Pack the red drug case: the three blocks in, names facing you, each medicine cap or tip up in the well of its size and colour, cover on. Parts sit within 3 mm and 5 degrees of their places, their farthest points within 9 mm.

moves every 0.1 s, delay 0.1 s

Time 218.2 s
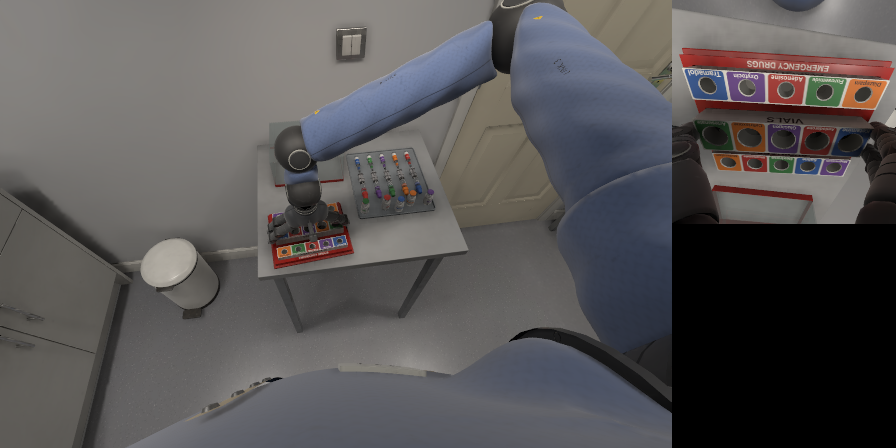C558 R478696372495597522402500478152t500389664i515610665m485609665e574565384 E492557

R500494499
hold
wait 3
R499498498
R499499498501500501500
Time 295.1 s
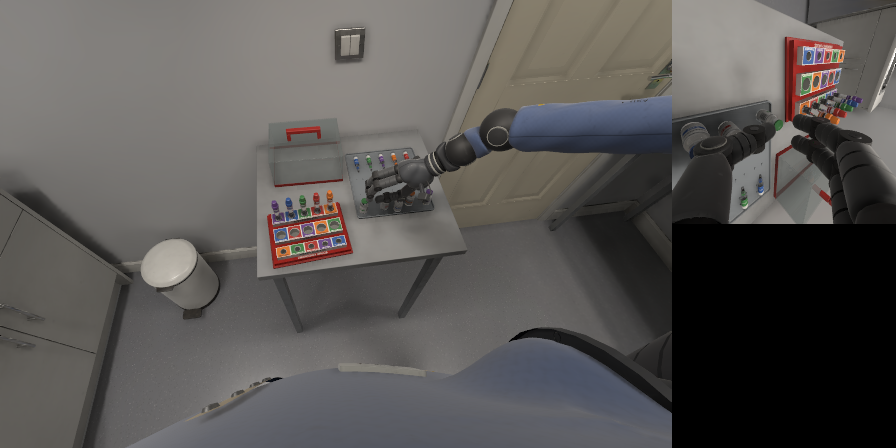C557 R528681393433574503427434484020t500478677i515520678m485521678e665565332 E492557

R512494504514471479500e473471534
R512494504513471479500e470469535
R512496504512471478500e466472535
R512496504510471478500e462471536
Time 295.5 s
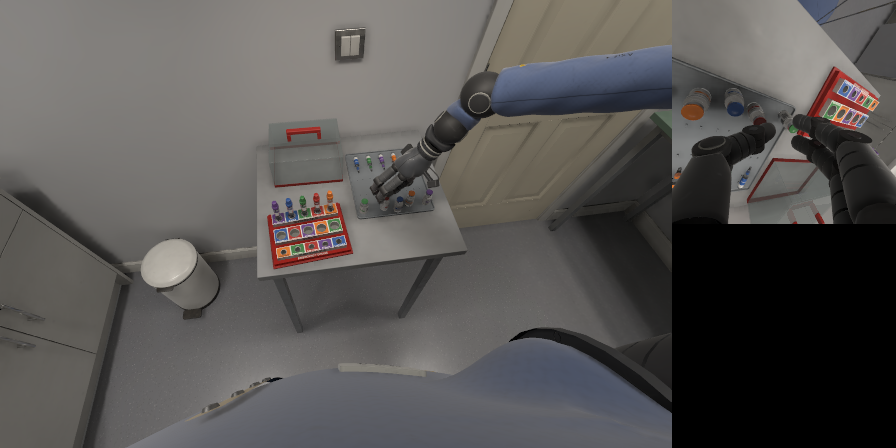C557 R535680394457590497427463442020t500478676i515520678m485521678e655553344 E492557

R512495504508471479500
R514495505505473479500
R516497505504475480500
R517503505503482485500
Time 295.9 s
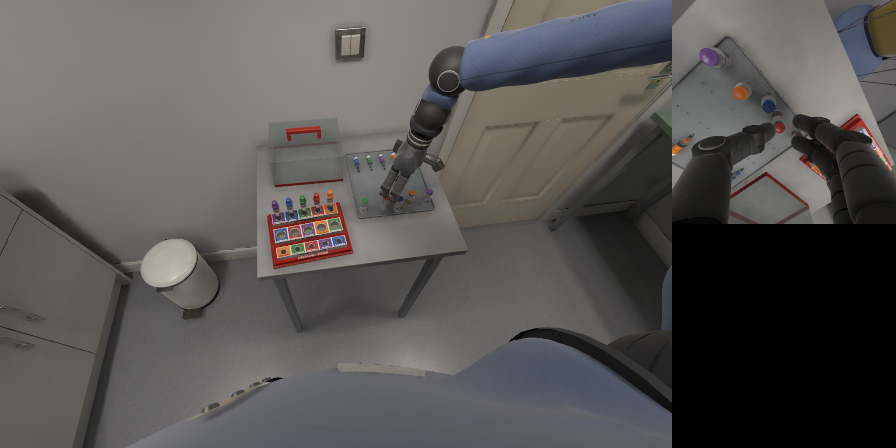C558 R542679396486599495450489414020t500478676i515520678m485521678e641541357 E492557

R517507504501490491500e487504509
R512509502500495495500e498512503
R504507500e501513501
R499503500e499511501
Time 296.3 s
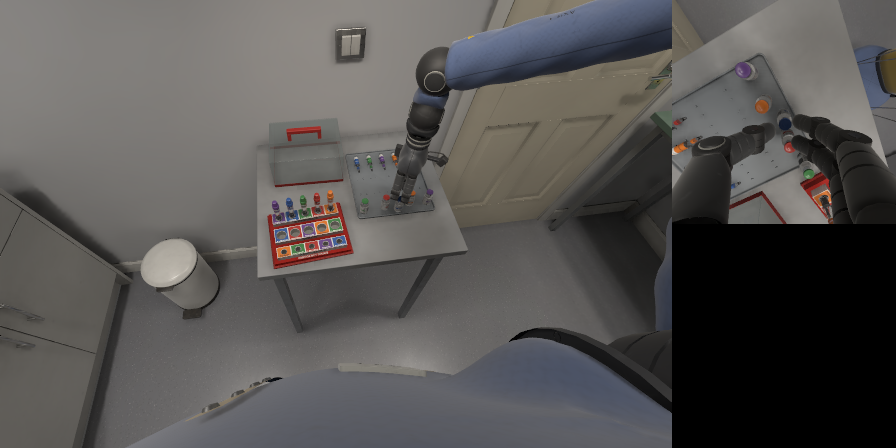C558 R548682398498600495461495408020t500478676i515520678m485521678e635541362 E492557

R498501499e499506501
R498499499
hold
hold
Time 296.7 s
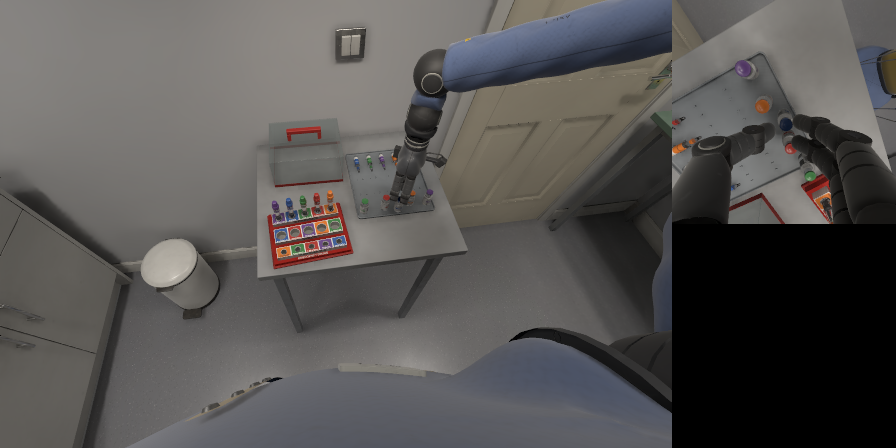C558 R548683398498600496461495408020t500478676i515520678m485521678e634543362 E492557

hold
hold
hold
R499501498
R499504498
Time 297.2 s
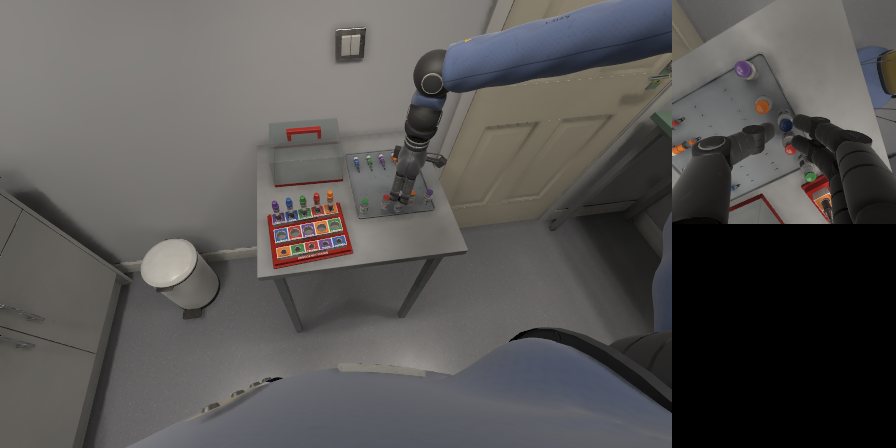C558 R548683398498600496461495408020t500478676i515520678m485521678e634543362 E492557

R499507498
R499510498
R499511498
R499510499
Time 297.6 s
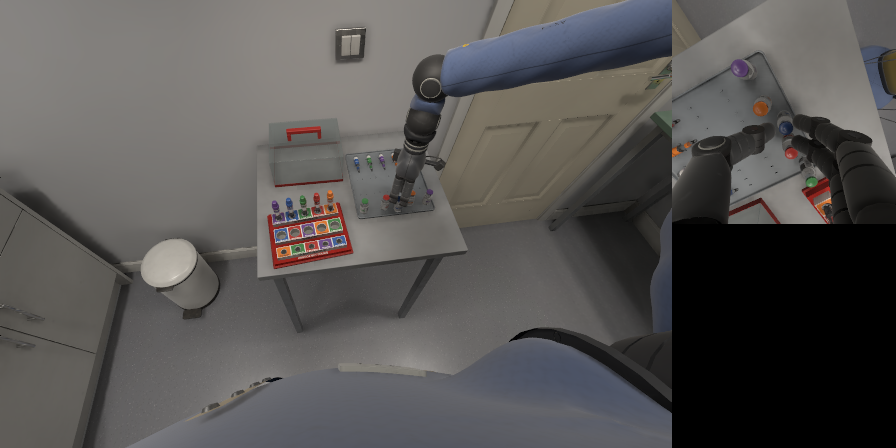C558 R548687398498600496461495408020t500478676i515520678m485521678e633545362 E492557

R499505500501500500500
R499501499
hold
Rt500503500i500496500m500496500
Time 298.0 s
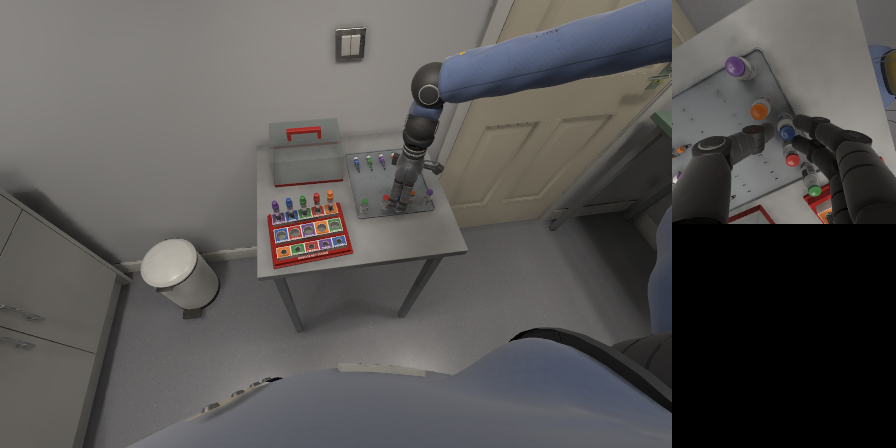C558 R548690398498600496461496408020t500478676i515520678m485521678e633547363 E492557

Rt500504500i500495500m500495500
Rt500504500i500495500
Rt500504500i500495500m500495500
Rt500504500i500495500m500495500
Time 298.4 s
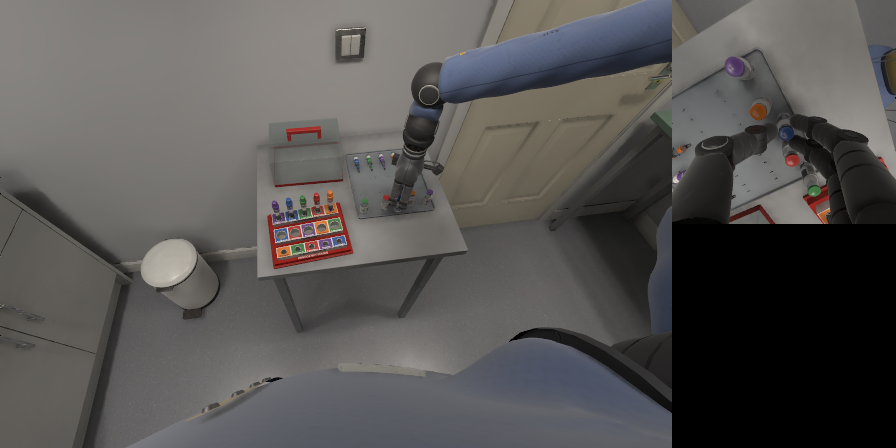C558 R548690398498600496461496408013t500481676i515516678m485517678e633547363 E492557

Rt500499500i500499500m500499500
Rt500502499i500498499m500498499
Rt500505498i500497498m500497498
hold
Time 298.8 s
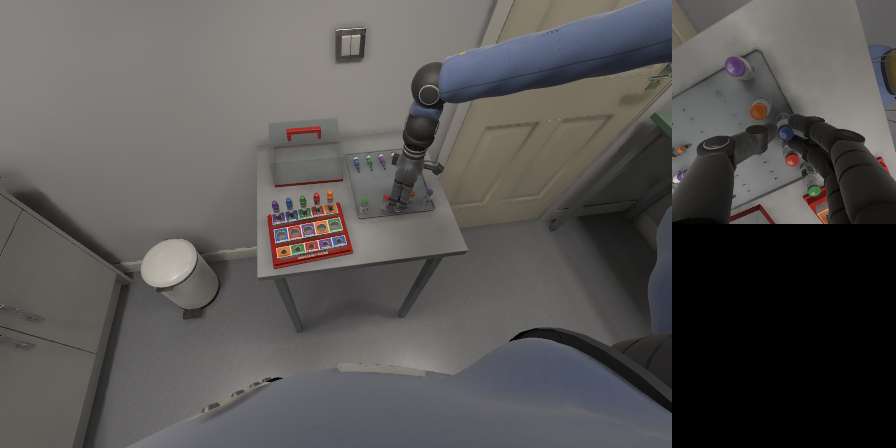C558 R548690398498600496461496408011t500481677i515514678m485515678e633547363 E492557

Ri500497499
Rm500497499
hold
hold
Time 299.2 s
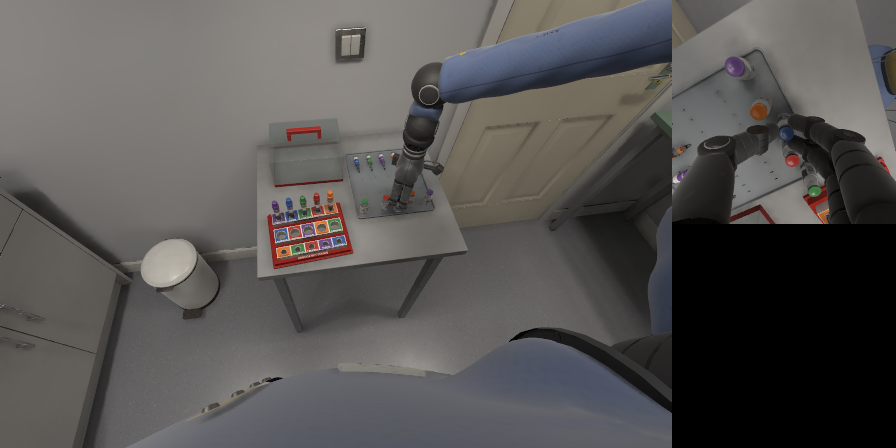C558 R548690398498600496461496408009t500483676i515514678m485515678e633547363 E492557

R499494499
R498489496
R490483483500501500500
R481479468500502500500e499491500
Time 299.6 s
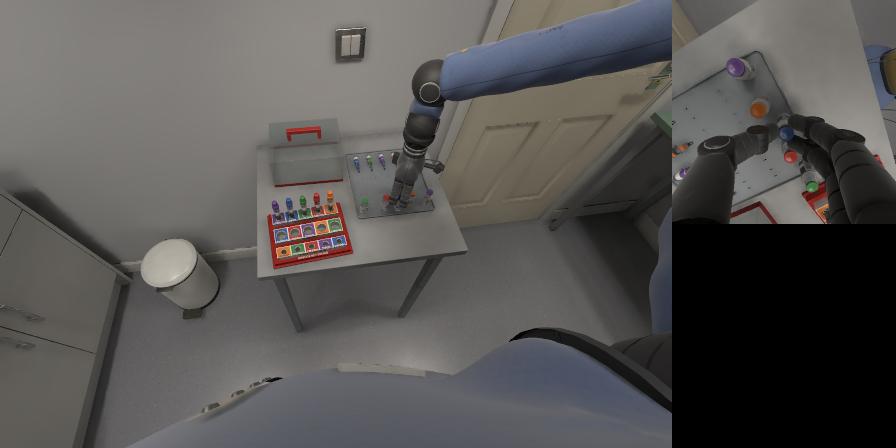C558 R547687397498600496461496408009t500483676i515514678m485515678e633546362 E492557

R473479455500507500500e496493502
R466483447500513499500e492498506
R460487447500517499500e484505511
R456490451500519500500
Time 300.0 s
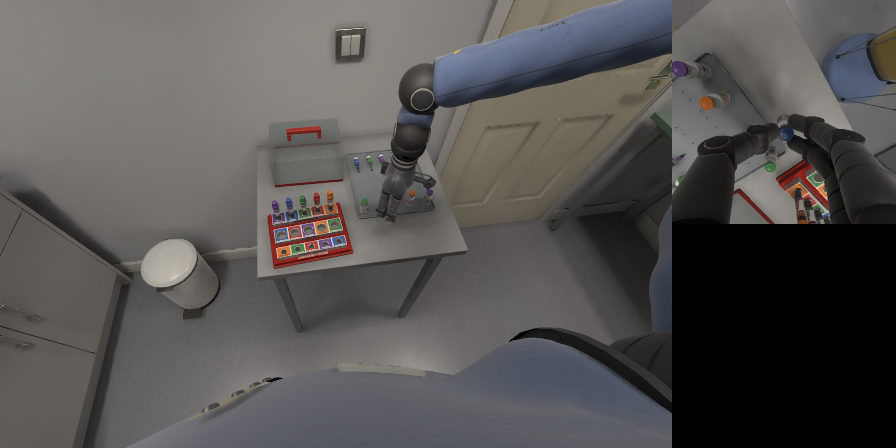C557 R535680378498600498449497414009t500483676i515514678m485515678e632543364 E492557

R452491458499521500500e465506520
R447491464499521500500e455503524
R443492470500521500500e448504525
R441493476500521500500
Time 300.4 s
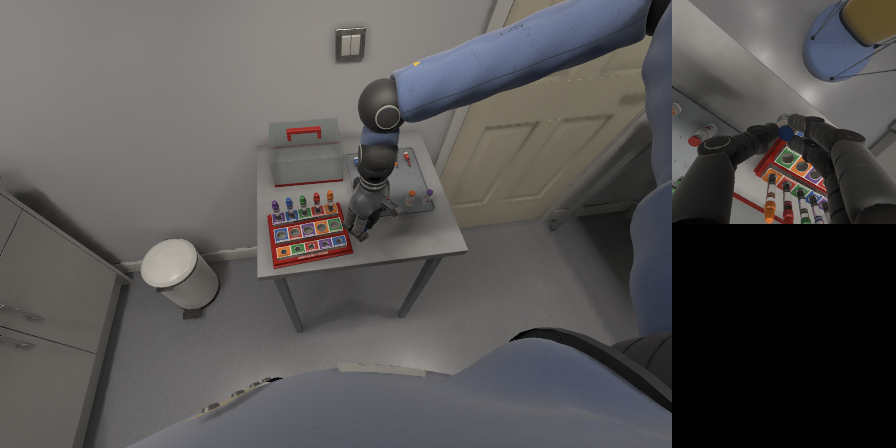C557 R514676361497600498426497433009t500483676i515514678m485515678e616545373 E492557

R439493483500521500500
R437494491500521501500e441507518
R437496502500520501500e444504514
R437498511500519501500
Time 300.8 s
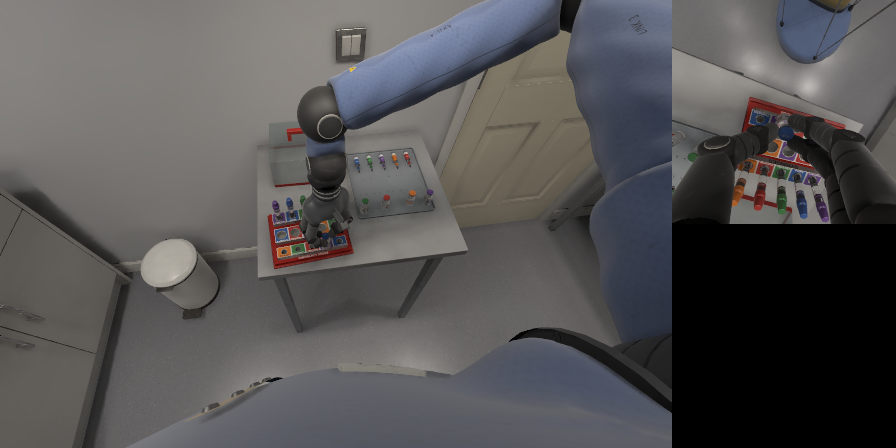C558 R492674355497600500411497455009t500483676i515514678m485515678e590547382 E492557

R441500521500516501500
R446502528500511501500
R458505527501506501500e468506504
R472507519
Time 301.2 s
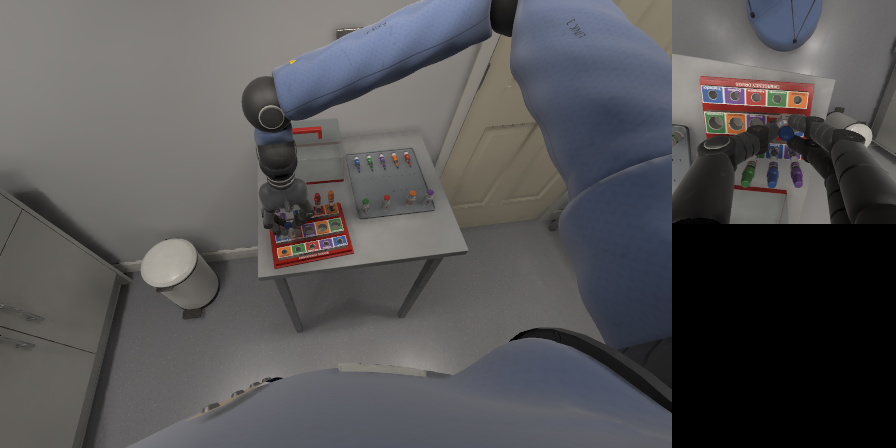C558 R465675365496600500402496478009t500483676i515514678m485515678e568550386 E492557

R486507510
R495506503
R500505499
R500504499
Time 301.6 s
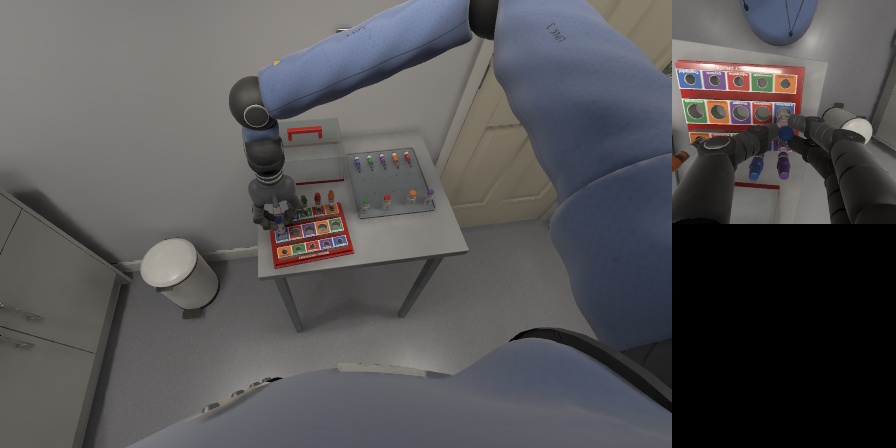C558 R460678369496600500402496479009t500483676i515514678m485515678e561552386 E492557

R499503499
R499502499
hold
R499500499
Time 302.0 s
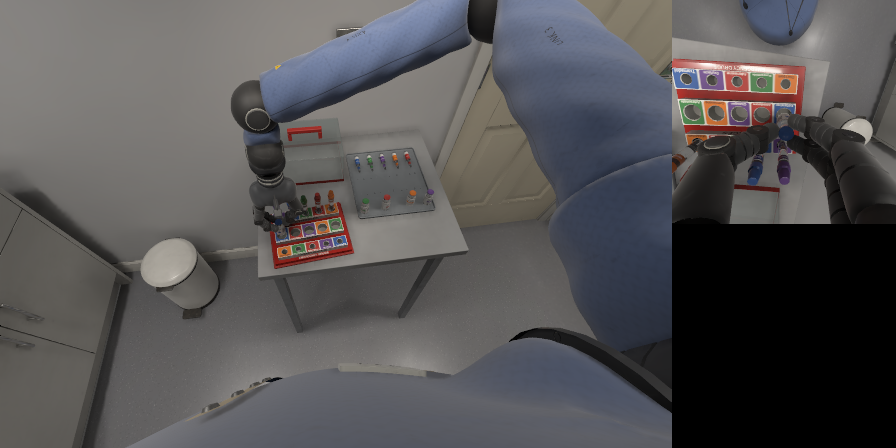C558 R459680369495600501402496479009t500483676i515514678m485515678e561553386 E492557

hold
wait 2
R500498498
R500499497499499501500
R500500496
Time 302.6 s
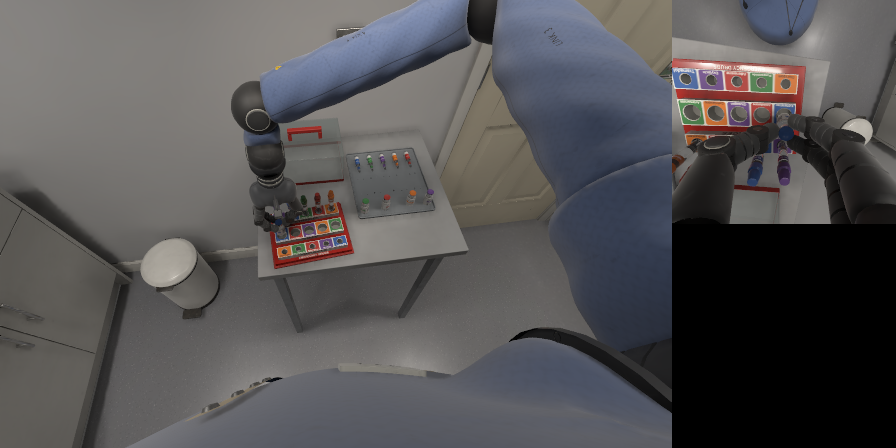C558 R460680368495600501402495479009t500483676i515514678m485515678e561554386 E492557

R500503497
R499504498
R499504499
R499504499
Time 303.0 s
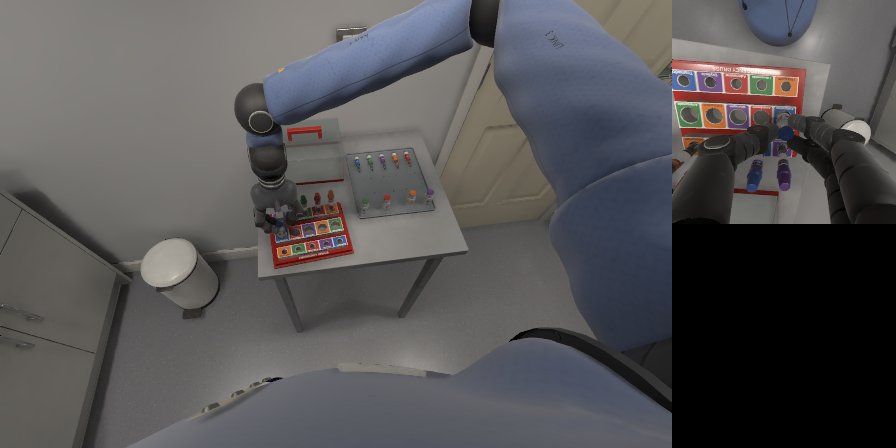C558 R460681368494600500403494478009t500483676i515514678m485515678e562555386 E492557

R499505499
R499505499
R499504499
R499504499
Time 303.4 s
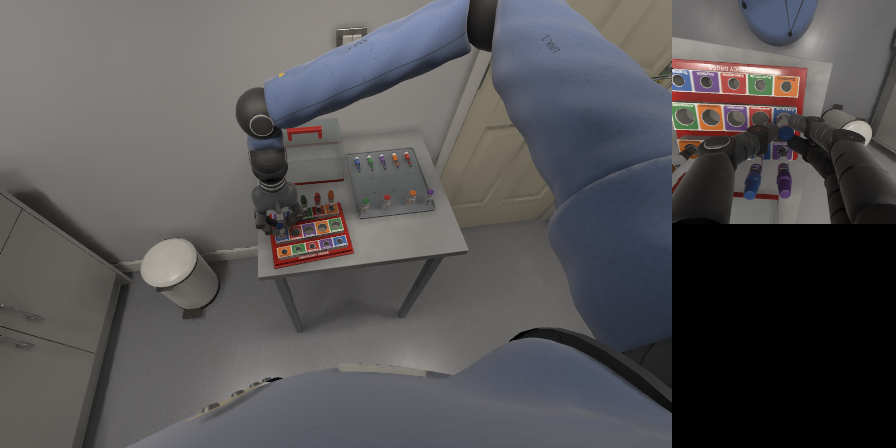C558 R460684368494600500403494478009t500483676i515514678m485515678e562557386 E492557

R499504498
R499504498
R499504499
R500503499
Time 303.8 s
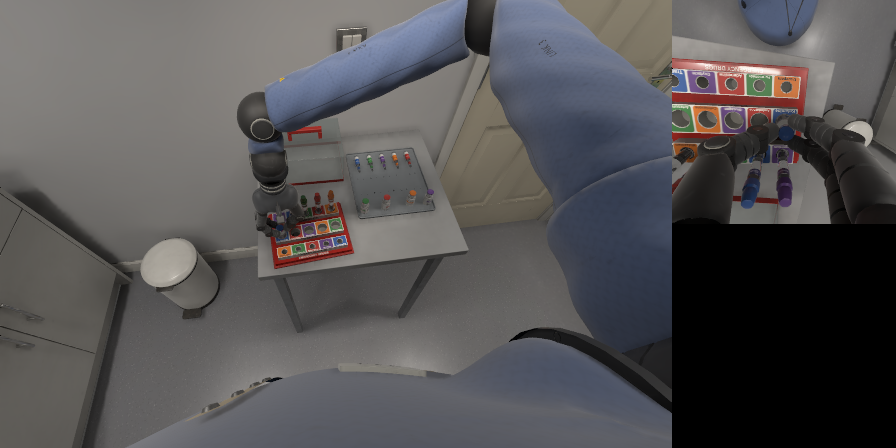C558 R460686368494600500403494478009t500483676i515514678m485515678e562559386 E492557

R500501499
hold
hold
R499500499t500502499i500498499m500499499
Rt500501500i500499500m500499500
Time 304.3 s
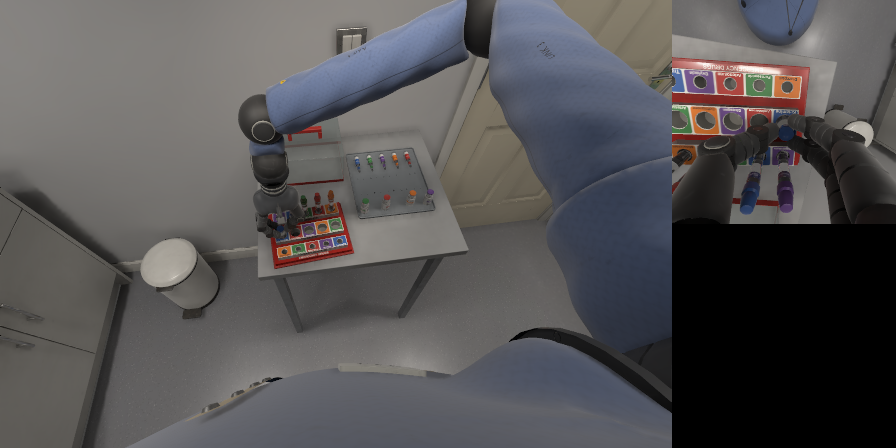C558 R460687368494600500403494478009t500483676i515514678m485515678e562559386 E492557

R499500499t500498500i500502500m500502500
Rt500497500i500503500m500503500
Rt500496500i500504500m500504500
Ri500504500
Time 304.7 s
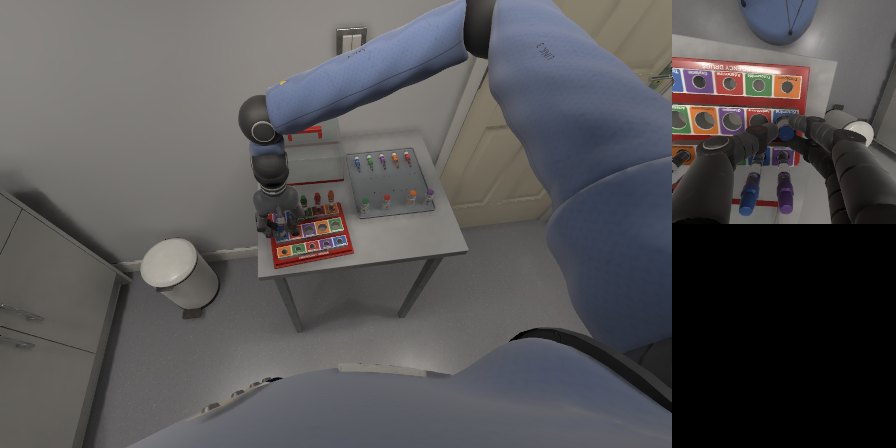C558 R460687368494600500403494478013t500481676i515515678m485517678e562560386 E492557

Rt500499500m500502500
R499498498i500503500
R499494498m500501500
R501487499t500499500m500501500e502491500
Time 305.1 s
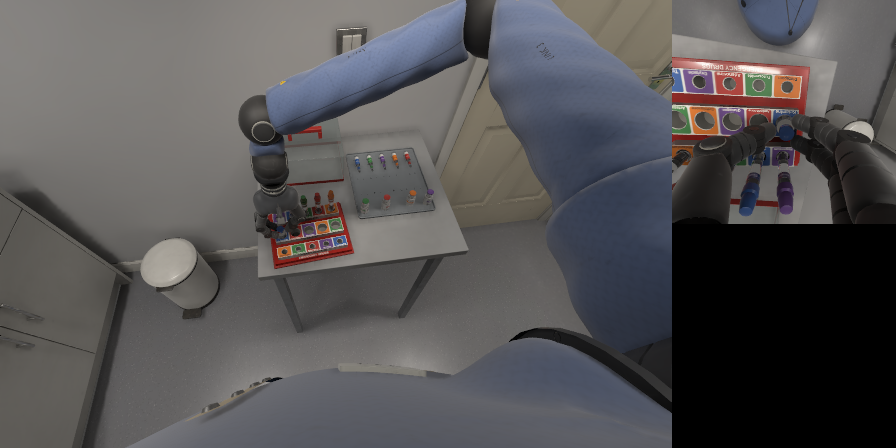C558 R460687368494600500403494478019t500478677i515519678m485520678e562560386 E492557

R508473502e512479501
R518462507e523472500
R537463514e545474496
R555469521e559476491
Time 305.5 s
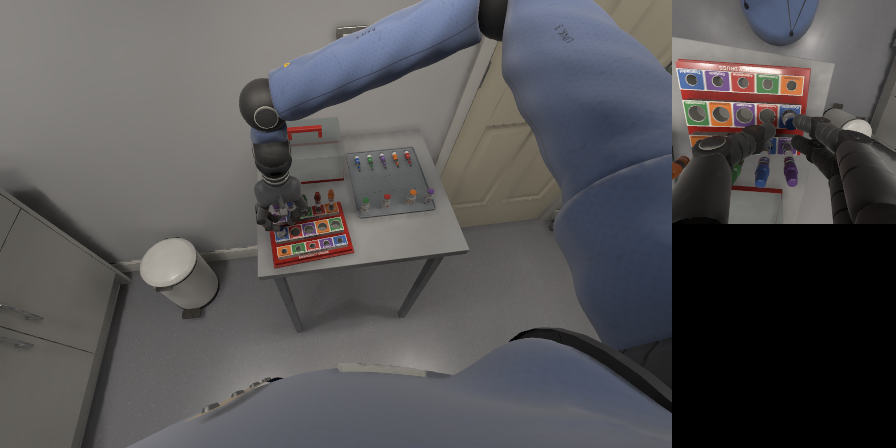C558 R464677369494600500403494478020t500477677i515521678m485521678e567551386 E492557

R566482524499500499500e567485487
R568489525e567489484
R567495526e564492481
R566500526e562495478
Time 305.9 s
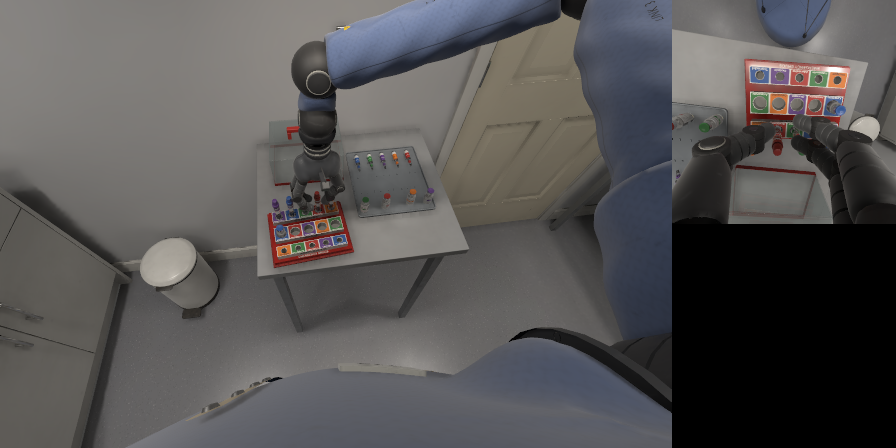C558 R489668380494600500403494478021t500477677i515521678m485521678e594543381 E492557

R567507524e557503476
R566508525500500499500e554503475
R563514524e547505476
R557521521500500499500e538510479
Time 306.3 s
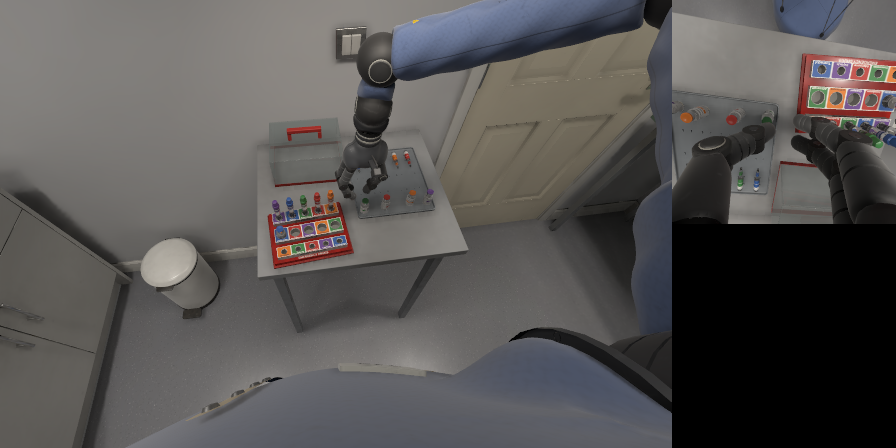C558 R514670390495600499403495478021t500477677i515521678m485521678e619542371 E492557

R542522515
R525520509
R510516504
R502508500
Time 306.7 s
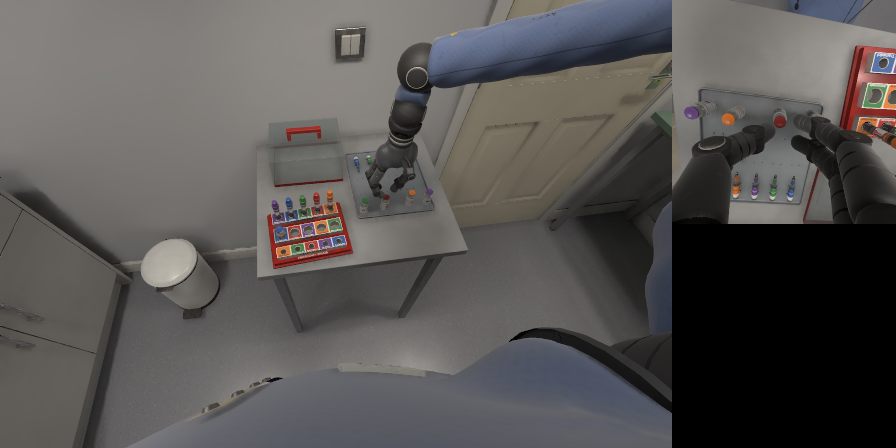C558 R535679398495600498403495478021t500477677i515521678m485521678e630546364 E492557

R499503498
hold
hold
hold
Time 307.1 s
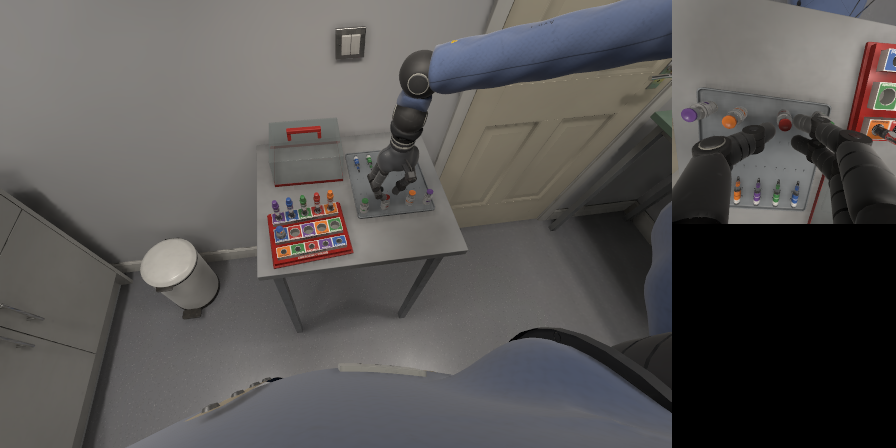C558 R538683399496600499403496478021t500477677i515521678m485521678e631548364 E492557

R499500499
R499503499
R499507499
R499510499
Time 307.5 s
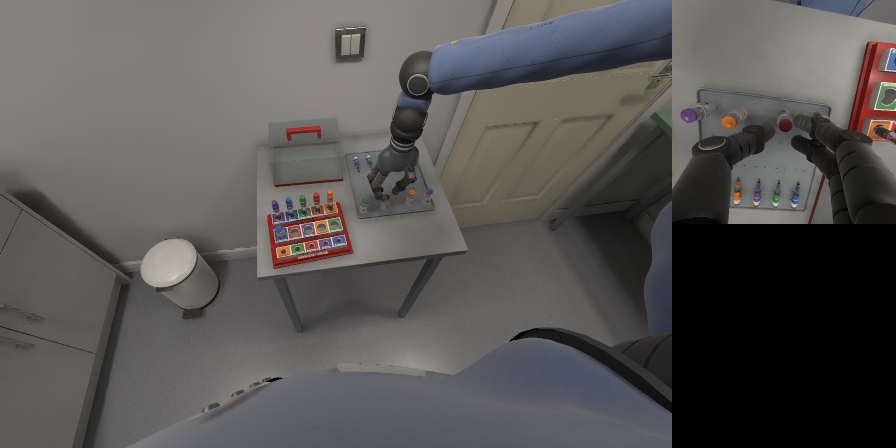C558 R538684399496600499403496478021t500477677i515521678m485521678e631549364 E492557

R499511499
R499510498
R499506498
hold
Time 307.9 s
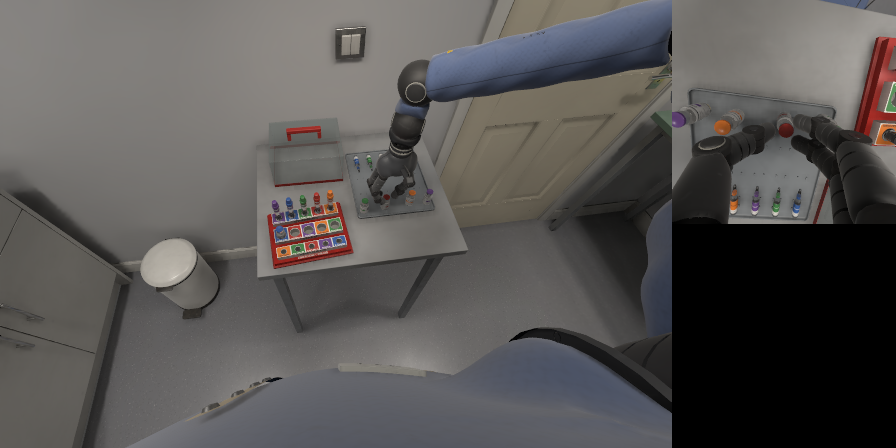C558 R538689399496600499403496478021t500477677i515521678m485521678e630552365 E492557

hold
Rt500504500i500496500m500496500
Rt500505500i500495500m500495500
Rt500505500i500495500
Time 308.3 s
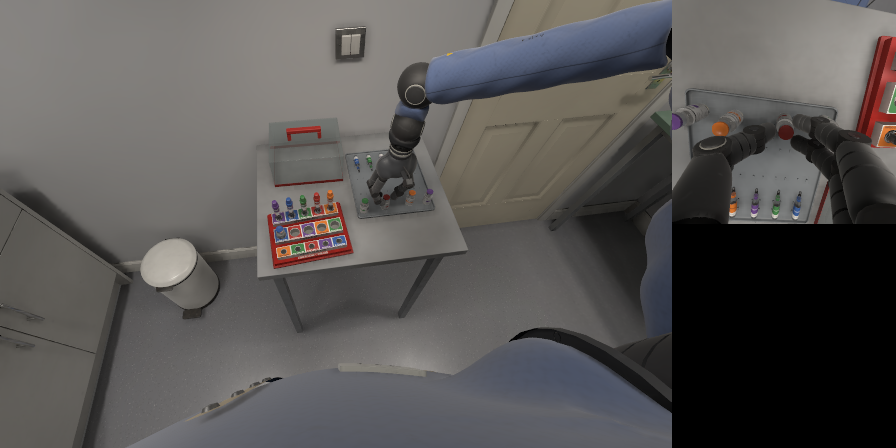C558 R537689399496600499403496478017t500479677i515519678m485519678e630552365 E492557

Rt500505500i500495500m500495500
Rt500501500i500495500m500495500
Rt500501500i500499500m500499500
Rt500504498i500497498m500498498
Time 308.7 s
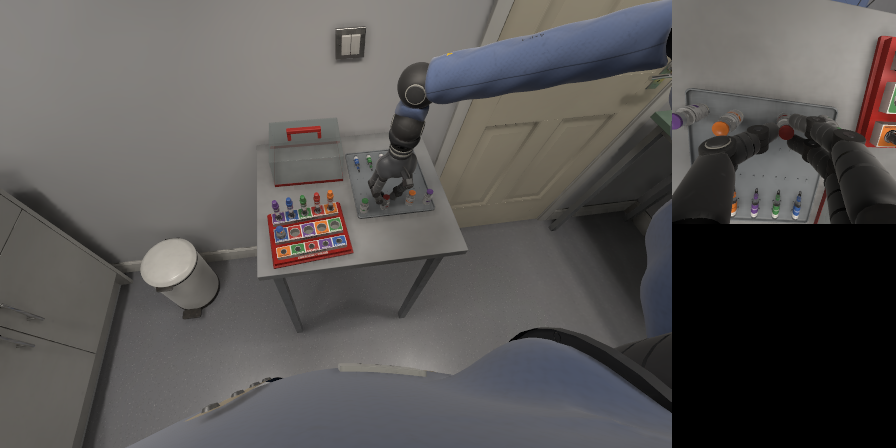C558 R537689399496600499403496478010t500482677i515515679m485515679e630552365 E492557

Rt500506497
Rt500507498i500496499m500497499
Ri500496499m500496499
Rt500505499
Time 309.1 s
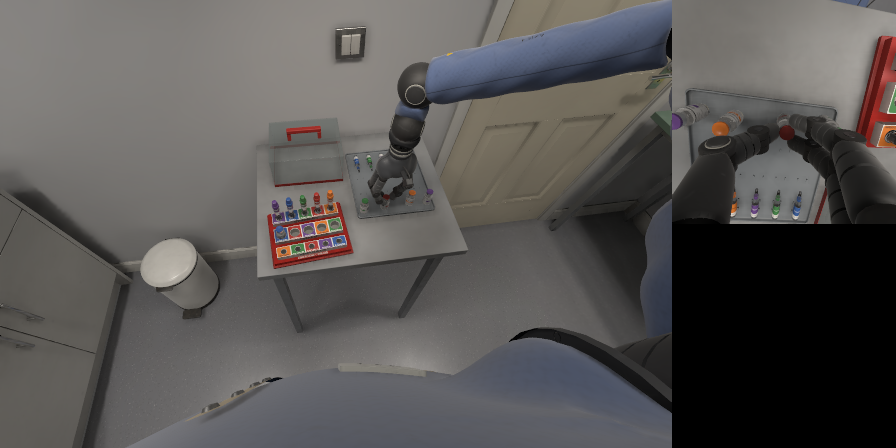C558 R538689399496600499403496478009t500484676i515515678m485516678e630552365 E492557

Ri500495498
hold
R500498499
R499494499
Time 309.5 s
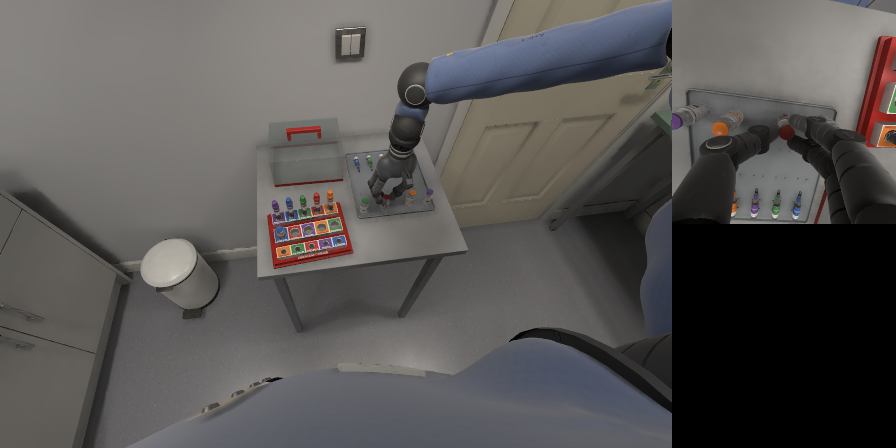C558 R538689399496600499403496478009t500484677i515515678m485515678e630552365 E492557

R497489497
R488480485e498490502
R476474471
R460475460
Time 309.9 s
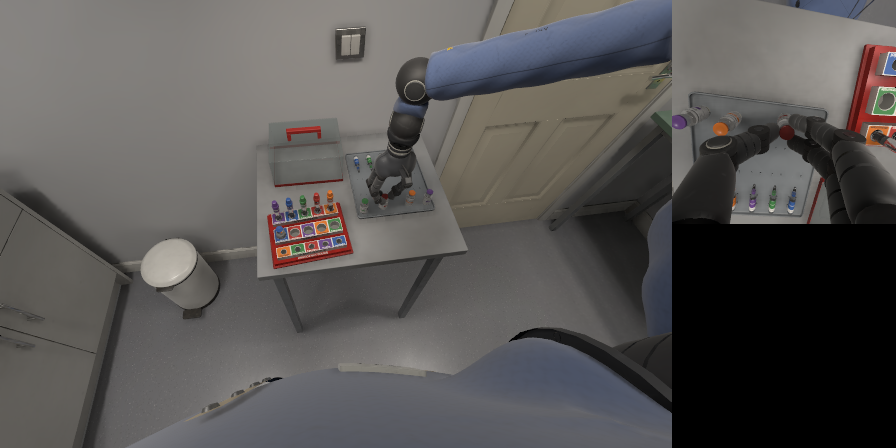C558 R534684395496600499403496478009t500484677i515515678m485515678e630550365 E492557

R448481454
R439484457499500500500
R435487462
R431490470499500501500
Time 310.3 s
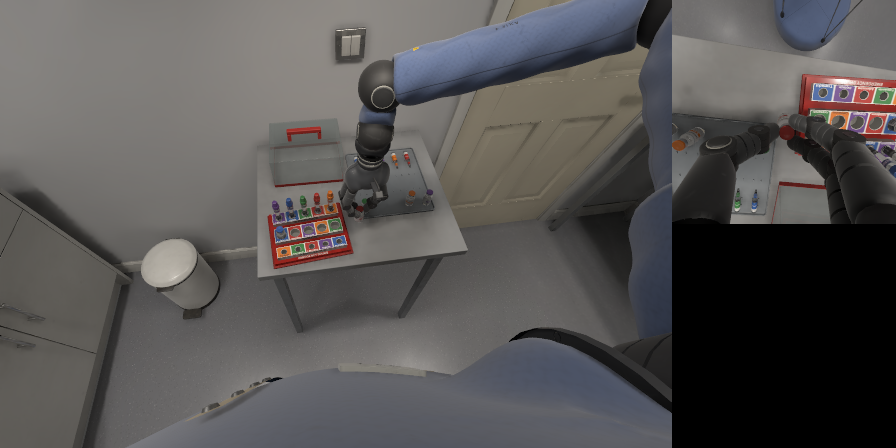C557 R512676377496600499403495478009t500484677i515515678m485515678e618549372 E492557

R428492476
R428495487e431493522
R431499497e432494518
R446504505
